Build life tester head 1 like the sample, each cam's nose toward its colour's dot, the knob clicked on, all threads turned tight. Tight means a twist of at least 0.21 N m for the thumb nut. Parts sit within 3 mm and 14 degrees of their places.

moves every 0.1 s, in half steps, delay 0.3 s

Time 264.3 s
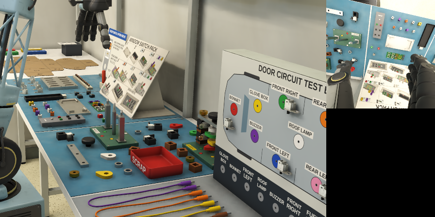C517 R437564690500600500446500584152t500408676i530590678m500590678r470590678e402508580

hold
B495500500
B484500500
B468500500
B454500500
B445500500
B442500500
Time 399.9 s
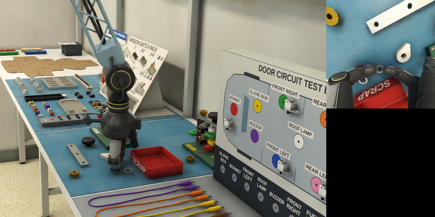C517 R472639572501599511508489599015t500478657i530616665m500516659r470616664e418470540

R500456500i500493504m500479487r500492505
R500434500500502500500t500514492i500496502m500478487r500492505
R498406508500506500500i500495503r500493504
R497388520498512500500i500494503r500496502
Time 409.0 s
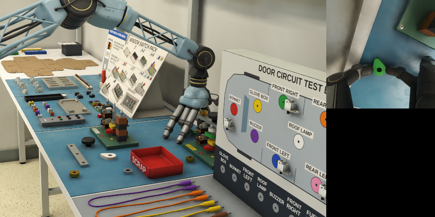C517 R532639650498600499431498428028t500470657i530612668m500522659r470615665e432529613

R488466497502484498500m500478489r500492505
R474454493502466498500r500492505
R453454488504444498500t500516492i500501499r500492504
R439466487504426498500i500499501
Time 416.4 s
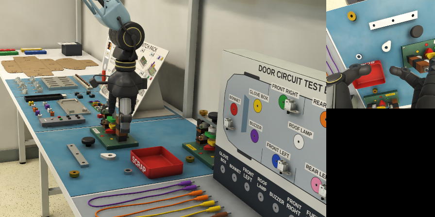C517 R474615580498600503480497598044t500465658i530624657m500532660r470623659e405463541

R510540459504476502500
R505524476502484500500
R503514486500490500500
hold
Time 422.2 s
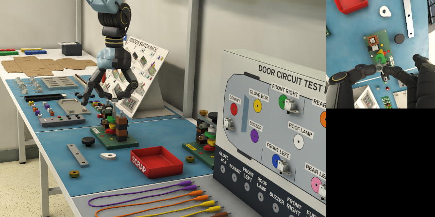C517 R461606631502600498400502491014t500477659i530595676m500514660r470595676e412468551

R500526500
R498526500
R500530500
R500530500
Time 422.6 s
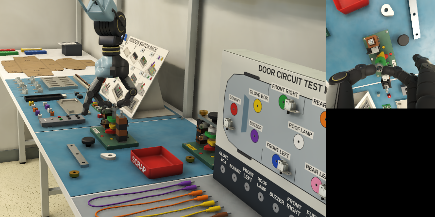C517 R461613631506600496401505491014t500477659i530595676m500514660r470595676e414470556

R500524500
R500512500
R500504500
hold
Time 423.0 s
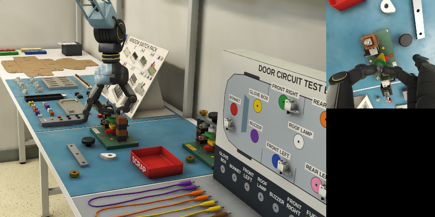C517 R461619631506600496401505491014t500477659i530595676m500514660r470595676e416472558

hold
Rt500509495m500487493
R500496500t500501500m500499500
R500488500t500499500m500501500
R502480498
R506476490498504500500t500498500m500502500
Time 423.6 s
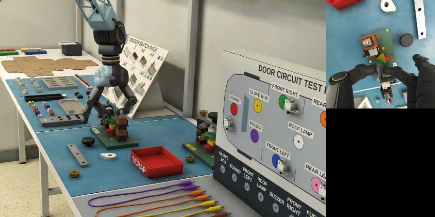C517 R461620631506600496401505491014t500477659i530595676m500514660r470595676e416473558

R511472475498506498500t500497500i500509496m500505500r500509496
R521470445498514494500t500495499i500517491m500508500r500519490
R532472416498520492500t500493499i500523486m500510499r500520489
R541486398496524490500t500491499i500519487m500511499r500516489
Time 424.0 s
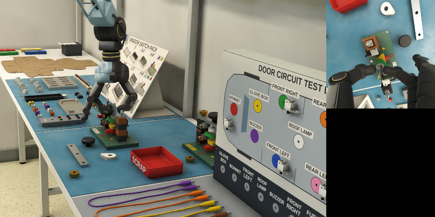C517 R462615629506600495400506493017t500476659i530596676m500516661r470596676e414470556

R545504392494526490500t500490500i500512491m500512500r500512491
R545518392492528490500t500489506i500508493m500512504r500509492
R545522390492526490500t500490508m500510506r500507494
R545526392492526492500t500494505i500504497
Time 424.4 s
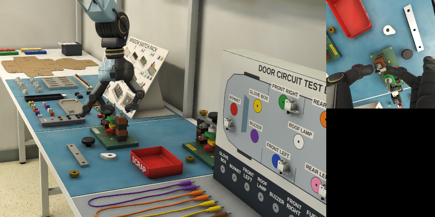C517 R470612609512599492401512509037t500468658i530619662m500528660r470617663e408465549

R545526392492526492500t500499501
R543526396492526492500m500501501
R540522406492524492500
R531516426492518492500
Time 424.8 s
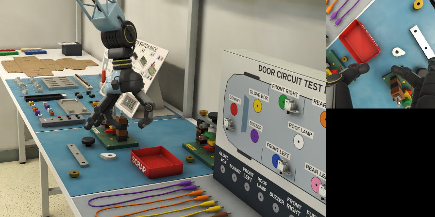C517 R480617586515598484406519527056t500459664i530624657m500538665r470621661e409466546

R522512449494512494500t500499500
R513508469496508496500
R509504480
hold
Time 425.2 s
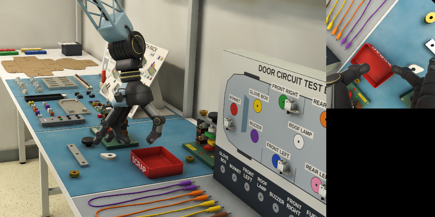C517 R487621570516596477411524539055t500460664i530625657m500538666r470621661e411467545

R502500498498500500500
R500500500
hold
hold
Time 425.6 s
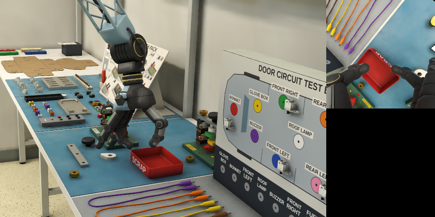C517 R488622567517596476412525540056t500459664i530625657m500538666r470621661e412467545

hold
hold
R500508500
R500520500
R500532500
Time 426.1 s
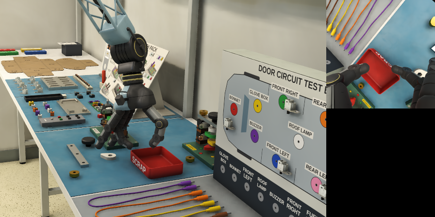C517 R488622567516596475412526540056t500459664i530625657m500538666r470621661e412467545

R500536500
R500534500
R500526500
R500512494
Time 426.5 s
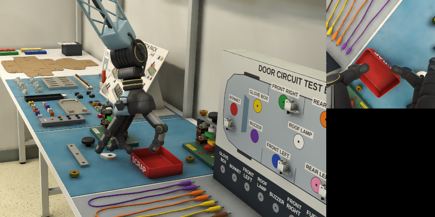C517 R488627567516596475412525540056t500459664i530625657m500538666r470621661e416470547

R499506484r500503498
R499504472
R496502460r500502498
R494500452
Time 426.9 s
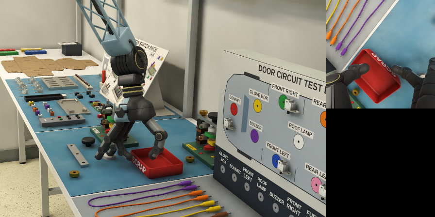C517 R488631566516596476412525541056t500459664i530625657m500538666r470624658e418471547

R494500448r500499501
R495500446r500498502
R495500446r500497502
R495500446r500496503
